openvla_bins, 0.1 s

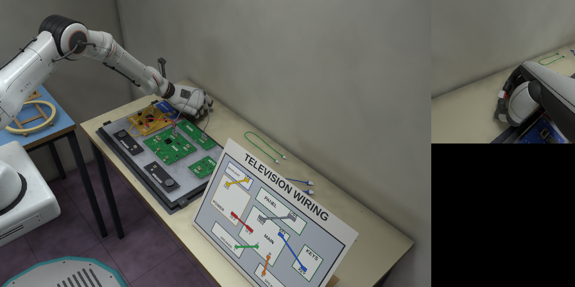R -83 -154 1609, 9 30 95, 98 12 -13, 12, tips 24 43 154, 24 91 157, 9 62 106, -14 57 94, -30 56 85. Base. Camera 967, 0 -74 -67

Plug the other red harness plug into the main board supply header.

128 129 129 128 128 128 23 128 128 128 128 128 128 128 128 128 128 128 128 128 128 128 128 128 128
